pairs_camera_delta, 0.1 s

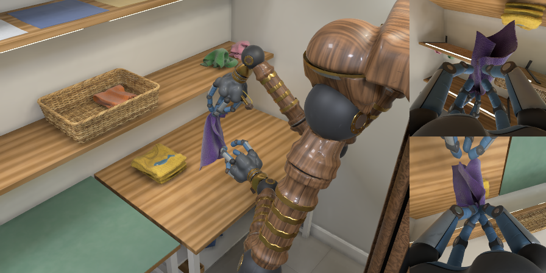R 45 -102 1560, -44 62 65, -88 -44 -17, 7, tips 0 -12 180, 13 1 180, -3 15 179, -5 0 176. L 105 59 1585, -41 -45 80, -44 86 26, 34, tips 0 27 179, 26 0 179, 0 -27 179, -26 0 179. Base. Camera 1196, -3 -83 -55

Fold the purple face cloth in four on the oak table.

R: position x=+0 y=+0 z=+0 grip=-6 thumb thumb_x=+0 thumb_y=+34 thumb_z=-26 index index_x=-47 index_y=-1 index_z=-40 middle middle_x=+3 middle_y=-43 middle_z=-36 ring ring_x=+36 ring_y=+0 ring_z=-33 | L: position x=-8 y=-10 z=+15 rotation rx=+0.5 ry=+0.3 rz=-0.5 grip=+1 thumb thumb_x=+0 thumb_y=+0 thumb_z=+0 index index_x=+0 index_y=+0 index_z=+0 middle middle_x=+0 middle_y=+0 middle_z=+0 ring ring_x=+0 ring_y=+0 ring_z=+0 | base forward=+0 left=+0 turn_left=+0.0
